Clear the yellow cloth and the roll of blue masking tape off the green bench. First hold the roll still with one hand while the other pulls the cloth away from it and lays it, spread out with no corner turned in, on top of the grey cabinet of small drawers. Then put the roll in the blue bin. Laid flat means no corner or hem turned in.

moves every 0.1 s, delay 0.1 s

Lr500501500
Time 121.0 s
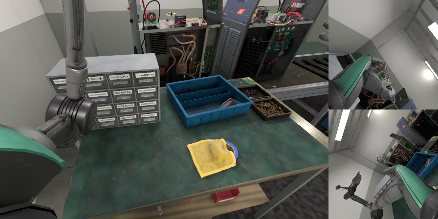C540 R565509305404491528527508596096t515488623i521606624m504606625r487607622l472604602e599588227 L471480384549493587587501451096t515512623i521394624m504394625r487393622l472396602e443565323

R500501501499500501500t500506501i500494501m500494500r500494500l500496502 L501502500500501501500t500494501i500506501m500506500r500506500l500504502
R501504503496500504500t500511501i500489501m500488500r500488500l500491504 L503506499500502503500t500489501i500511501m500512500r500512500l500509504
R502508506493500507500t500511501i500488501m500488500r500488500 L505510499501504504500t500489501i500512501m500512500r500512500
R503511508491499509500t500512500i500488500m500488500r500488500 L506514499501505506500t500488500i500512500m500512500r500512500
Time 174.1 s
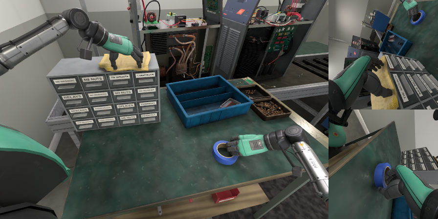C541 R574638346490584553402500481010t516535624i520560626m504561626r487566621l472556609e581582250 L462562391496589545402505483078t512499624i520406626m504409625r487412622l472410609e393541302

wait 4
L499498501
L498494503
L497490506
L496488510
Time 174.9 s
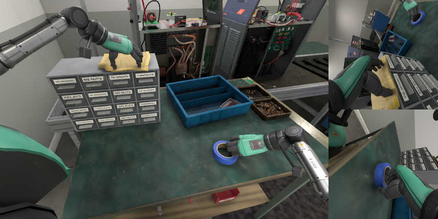C541 R574638346490584553402500481010t516535624i520560626m504561626r487566621l472556609e581582250 L462561392496589545402505483077t514499625i521406626m504409625r487412622l472410609e394541303

L492488517t500504500i500497500m500494500r500490500l500492497
L489490522
L487494526
L486498528m500499500
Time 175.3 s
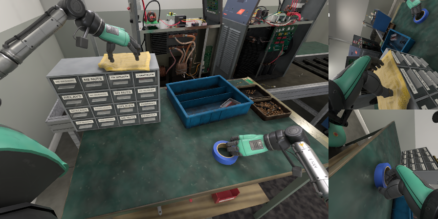C541 R574638346490584553402500481010t516535624i520560626m504561626r487566621l472556609e581582250 L459557398497589545402505483084t515502625i521403626m504404625r487405622l472405607e399544308

Rt501528488i500482493r500498500 L486502527
L487505524
L491507517
L494509511
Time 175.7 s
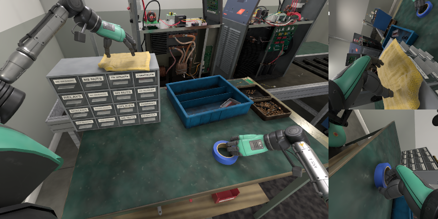C541 R574638346490584553402500481011t515535624i519560626m504561626r487566621l472556609e581582250 L453557410497589545402505483086t515503625i521403626m504403625r487402622l472403606e406545314

L496510506
L498510503
L500508501
L500506500
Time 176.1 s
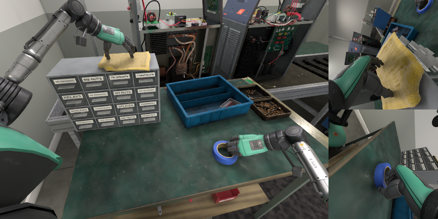C541 R574638346490584553402500481011t515535624i519560626m504561626r487566621l472556609e581582250 L451561413496589545402505483086t515503625i521403626m504403625r487402622l472403606e408546315

L500503500
L500502500
L499502498t502500500
L498502494
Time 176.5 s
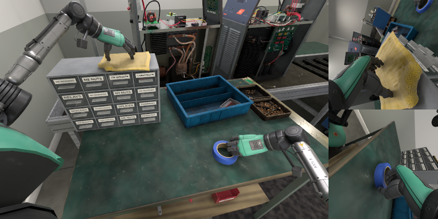C540 R577639347489584553402500480011t515535624i519560626m504561626r487566621l472556609e585583252 L454564414496589545402505482086t513504624i520403626m504403625r487402622l472403606e411548315

L497502489t503499500i501501499e485496489
L497502485t504499500e482494487
L496502483500500499500e481495485
L495501482t504500500e481494484
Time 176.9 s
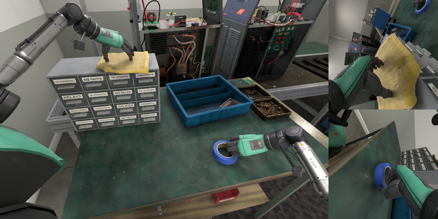C540 R577639347489584552402500480011t515535624i519560626m504561626r487566621l472556609e585583252 L453564410496589546402504482085t513503624i521403625m504403625r487402622l472403606e406547311

L495501481t505500500e481494482
L496502480e482490483
L496502480i500500501
L496501481
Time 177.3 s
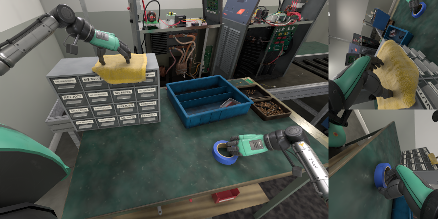C540 R577639347489584552402500480011t515535624i519560626m504561626r487566621l472556609e585583252 L451564402496589546402505482085t514503624i521404625m504403625r487402622l472403606e398544304

L497502482
L497502484t504500500
L497502488
L498502491t504501501
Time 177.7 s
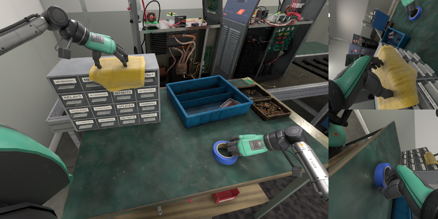C541 R574638346490584553402500481011t515535624i519560626m504561626r487566621l472556609e581582250 L447563393497589546402505483085t515503624i521403626m504403625r487402622l472403606e388534296

L499502495
hold
hold
Lt504500500
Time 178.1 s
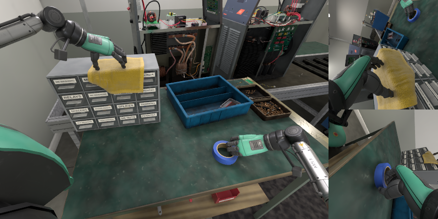C540 R577639347489584552402500480011t515535624i519560626m504561626r487566621l472556609e585583252 L449564392496589546402505482086t515504625i521403626m504403625r487402622l472403606e390532294

hold
hold
hold
hold
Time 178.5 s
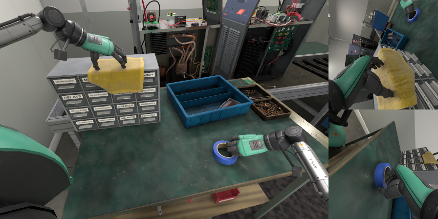C540 R577639347489584552402500480011t515535624i519560626m504561626r487566621l472556609e585583252 L449564392496589546402505482086t515503625i521403626m504403625r487402622l472403606e390532294

hold
hold
hold
Lt505499500i500500499
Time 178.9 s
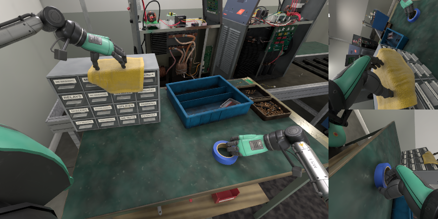C540 R577639347489584552402500480011t515535624i519560626m504561626r487566621l472556609e585583252 L449564392496589546402505482086t515503625i521403626m504403625r487402622l472403606e390532294

hold
L502502500500499500500
L506502501500497500500
L510502502500495499500t504499500i500500501
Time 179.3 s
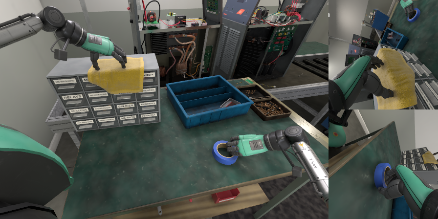C541 R574638346490584553402500481011t515535624i519560626m504561626r487566621l472556609e581582250 L446562391496589546402505482086t515504624i521403625m504403625r487402622l472403606e386531294

L514502502500493499500
L516502503500492499500
L516502503499492499500
L515502502499493499500t503497501
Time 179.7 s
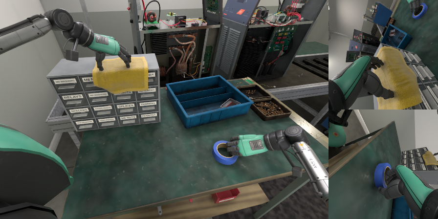C541 R574638346490584553402500481011t515535624i519560626m504561626r487566621l472556609e581582250 L451563392492589545404505473087t516505624i521403626m504403625r487402622l472403606e388534296

L512502502500494500500
L509502502500496500500t503496501
L504502501500498499500
hold
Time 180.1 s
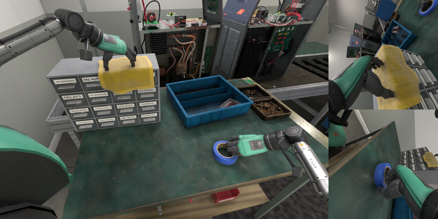C541 R574638346490584553402500481011t515535624i519560626m504561626r487566621l472556609e581582250 L455562392488589544406504465086t516504624i521403626m504403625r487402622l472403606e390538299

hold
hold
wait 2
L500503503t502497501i500500499
L500503506
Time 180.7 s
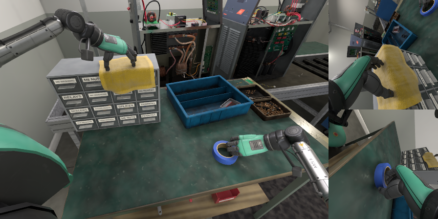C541 R574638346490584553402500481011t515535624i519560626m504561626r487566621l472556609e581582250 L456562392488589544407505465086t516503624i521403626m504403625r487402622l472403606e390538299

L499502510500501500500
L498502513t502497501
L497503515500502499500i500500501
L497503516500503499500
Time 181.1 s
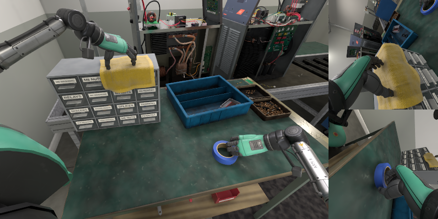C540 R574638346490584553402500481011t515535624i519560626m504561626r487566621l472556609e581582250 L455562396488589544406505465084t516502625i521403625m504403625r487402622l472403606e392541302

L496503517500503499500
L495503517500503500500t502499500
L494503517500504500500
L493503516500505499500
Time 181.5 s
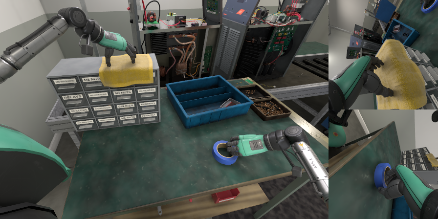C540 R574638346490584553402500481011t515535624i519560626m504561626r487566621l472556609e581582250 L454562402490589545405505469084t515502625i521403626m504403625r487402622l472403606e397545306

L493503515500505499500t502500500
L493503513500504500500
Rt501527488i501482493m501492497r500497499 L495503511500504500500
L497503508500503499500t502500500
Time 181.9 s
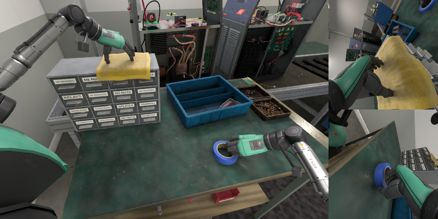C540 R577639347489584553402500480011t515535624i519560626m504561626r487566621l472556609e585583252 L454564409493589545403505475084t515502625i521403626m504403625r487402622l472403606e405549311

Lt502500500i500500499
L499503502t502500500
hold
hold
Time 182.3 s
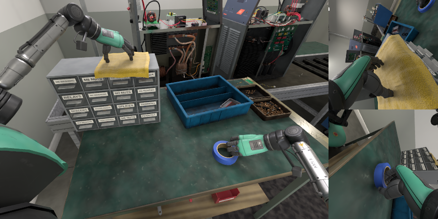C540 R577639347489584553402500480011t516535624i521560626m505561626r487565621l472556609e584583252 L453564410494589545403505478085t515503624i521403625m504403625r487402622l472403606e407549312

Lt502501500i500500501
hold
L499503501
L497503501
L495503501
L492503501500499500500
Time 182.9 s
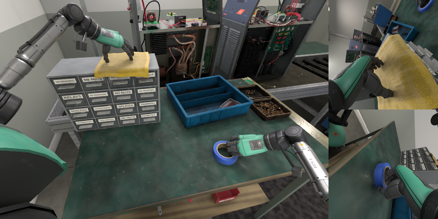C540 R577639348489584553402500480011t516535624i521560626m505561626r487565621l472556609e584583252 L453564411494589546403505478085t515503624i521403626m504403625r487402622l472403606e407549312

L490502501
L488502501499498499500
L488502501499498499500i500501499
L488502501
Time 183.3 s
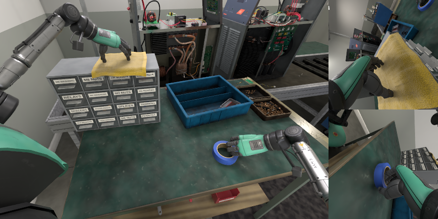C540 R577639347489584553402500480011t516535624i521560626m505561626r487565621l472556609e584583252 L449564411494589545403505476085t515503624i521403626m504403625r487402622l472403606e406548311

L490502501500499500500
L491502501
L493502500500499500500t503501500i500500501
L496498500
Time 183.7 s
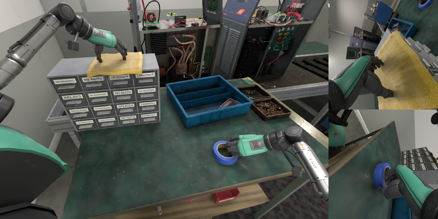C540 R577639347489584553402500480011t516535624i521560626m505561626r487565621l472556609e585583252 L445564411493589545403505475085t515503624i521403625m504403625r487402622l472403606e404548310

L499494499
L502488498
L504481496500499500500t499500500
L507477492
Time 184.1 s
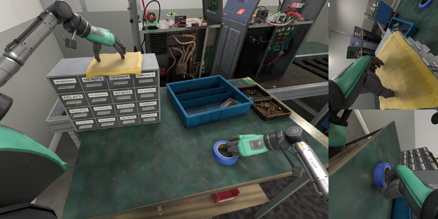C541 R574638346490584553402500481011t516535624i521560626m505561626r487565621l472556609e581582250 L442560410493589545403505475086t517504624i521403626m504403625r487402622l472403606e401546309

L509474490t498500500
Ri499483493r501499500 L509474489500499501500
L509476489
L508481491
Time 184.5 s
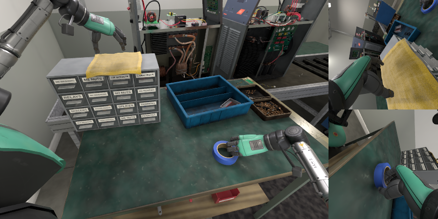C541 R574638346490584553402500481011t516535624i521560626m505561626r487565621l472556609e581582250 L445549406491589545404504473086t516504624i521403626m504403625r487402622l472403606e401544310

L506486493499500500500
L503492496
L501497499
hold
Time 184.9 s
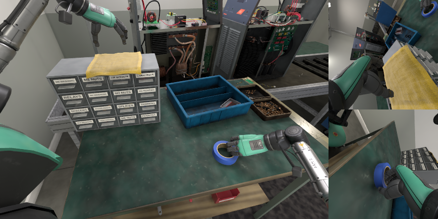C540 R577639347489584553402500480011t516535624i521560626m505561626r488565621l472556609e585583252 L451544403491589544404503472086t515504624i521403626m504403625r487402622l472403606e405543312

hold
Rt501521492i500487495m500494497r500499500 L508502494t500497500i500502500m500503500r500502500l500502501
Rt500507498i500495499m500498499r500499500 L517503488t500491500i500507500m500509500r500507500l500507503e493499494
Rt500499500i500501500m500501500r500501500l500501500 L525504482t500488500i500511500m500512500r500511500l500511503
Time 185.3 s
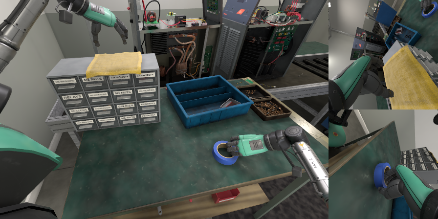C541 R574638346490584553402500481011t516535624i521560626m505561626r488565620l472556609e581582250 L449543402491589544404504473085t515503624i521404626m504404625r487403622l472403606e402542311

Rt500499500i499501500m500501500r500502500l500502500 L532505477t499488500i500511500m500512500r500511500l501511502
Rt500499500i500502500m500502500r500503500l500503500 L538507473499499500500t499489500i500511500m500512500r500511500l500511501
Rt500498500i500502500m500502500r500503500l500503500 L542508471t500489500i500511500m500512500r500511500l500512500
Rt500494500i500506500m500506500r500506500l500507500 L544508470499500500500t500490500i500511500m500511500r500512500l500511500
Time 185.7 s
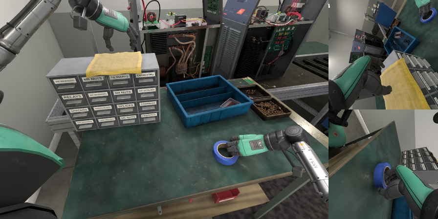C541 R574637346490585552402500481015t516532625i521562626m505563626r488567620l472558609e581582250 L462545392490589544404503472057t515490624i521417626m504418625r487415622l473416609e399542309

R500499500t499492499i500507499m500507499r500508501l499512500 L544508469t500491500i500505500m500505500r500507500l500504500
R500495500i500505499m500504499r500505501 L543509469499500500500t500498500i500506500m500504500r500506500l500503500
R500490499t499497500r500501501l501507500 L543511470t500497500l500501500
R501484498r500498500 L543513472499500500500t500498499i500504499
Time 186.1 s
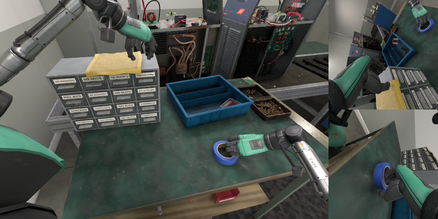C540 R577638347489585552402500480028t515526624i521569625m505569625r488574621l471569609e585583251 L484551380489590543404502471037t515479625i521426626m504428625r487426622l472425609e405546311

R503480496m499500500r500497500l501501500 L542517473t501489498i500506498m500503499
R507476492r500496500 L541521475t500499500i500501500m500501500e518510510
R511473486i500499500 L540525477499500500500i500498500m500499500
R516470479e513504482 L539528478i500497501
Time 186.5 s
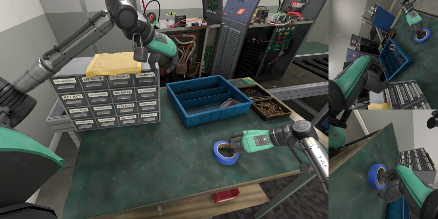C540 R579630345490585552402500480029t515525624i521569625m504569625r488571621l473571609e588584248 L502558368489590542404502471027t515473623i521433624m504431625r487429622l472427609e413551316

R521468474r500499500e515504479 L539531478m500499500
R524467471e517502478 L539532479
R525468468 L539532479499500500500
R525468468 L539531480
